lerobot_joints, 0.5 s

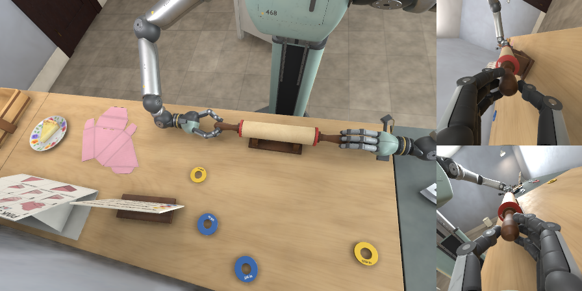R joints 48 58 -79 85 -38 69 137, 434 -151 80, -21 98 -1, 89 19 -41, 26, tips 0 -21 145, 23 15 145, 0 23 147, -23 14 145. L joints -38 76 -5 104 -16 63 48, 344 280 79, 21 -98 -5, -30 -2 -95, 27, tips 0 21 144, 23 -16 145, 0 -23 147, -23 -16 145. Torso joints 765. Base. Camera 776 148 806, -32 -32 -89, -42 89 -17
{"right_j1.pos": 48.0, "right_j2.pos": 57.6, "right_j3.pos": -78.9, "right_j4.pos": 85.4, "right_j5.pos": -37.7, "right_j6.pos": 68.9, "right_j7.pos": 137.4, "right_grip.pos": 21, "right_thumb_x.pos": 0.0, "right_thumb_y.pos": -21.2, "right_thumb_z.pos": 144.6, "right_index_x.pos": 23.0, "right_index_y.pos": 15.2, "right_index_z.pos": 144.9, "right_middle_x.pos": 0.0, "right_middle_y.pos": 22.6, "right_middle_z.pos": 146.9, "right_ring_x.pos": -23.0, "right_ring_y.pos": 14.1, "right_ring_z.pos": 144.9, "left_j1.pos": -38.5, "left_j2.pos": 76.5, "left_j3.pos": -4.6, "left_j4.pos": 104.0, "left_j5.pos": -16.0, "left_j6.pos": 63.4, "left_j7.pos": 47.8, "left_grip.pos": 21, "left_thumb_x.pos": 0.0, "left_thumb_y.pos": 21.1, "left_thumb_z.pos": 144.1, "left_index_x.pos": 23.0, "left_index_y.pos": -16.0, "left_index_z.pos": 144.5, "left_middle_x.pos": 0.0, "left_middle_y.pos": -23.3, "left_middle_z.pos": 146.6, "left_ring_x.pos": -23.0, "left_ring_y.pos": -16.4, "left_ring_z.pos": 144.8, "t1.pos": 765.0, "forward.pos": 0.0, "left.pos": 0.0, "turn_left.pos": 0.0}

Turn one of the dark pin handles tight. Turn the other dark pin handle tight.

{"right_j1.pos": 40.2, "right_j2.pos": 53.2, "right_j3.pos": -62.7, "right_j4.pos": 80.7, "right_j5.pos": -60.5, "right_j6.pos": 65.2, "right_j7.pos": 153.6, "right_grip.pos": 23, "right_thumb_x.pos": 0.0, "right_thumb_y.pos": -22.5, "right_thumb_z.pos": 144.7, "right_index_x.pos": 23.0, "right_index_y.pos": 16.2, "right_index_z.pos": 144.9, "right_middle_x.pos": 0.0, "right_middle_y.pos": 23.6, "right_middle_z.pos": 147.0, "right_ring_x.pos": -23.0, "right_ring_y.pos": 15.1, "right_ring_z.pos": 144.9, "left_j1.pos": -37.5, "left_j2.pos": 79.3, "left_j3.pos": -9.6, "left_j4.pos": 104.2, "left_j5.pos": -7.5, "left_j6.pos": 64.0, "left_j7.pos": 21.1, "left_grip.pos": 23, "left_thumb_x.pos": 0.0, "left_thumb_y.pos": 22.1, "left_thumb_z.pos": 144.1, "left_index_x.pos": 23.0, "left_index_y.pos": -17.0, "left_index_z.pos": 144.5, "left_middle_x.pos": 0.0, "left_middle_y.pos": -23.6, "left_middle_z.pos": 145.8, "left_ring_x.pos": -23.0, "left_ring_y.pos": -16.5, "left_ring_z.pos": 144.5, "t1.pos": 765.6, "forward.pos": 0.0, "left.pos": -0.1, "turn_left.pos": 0.0}
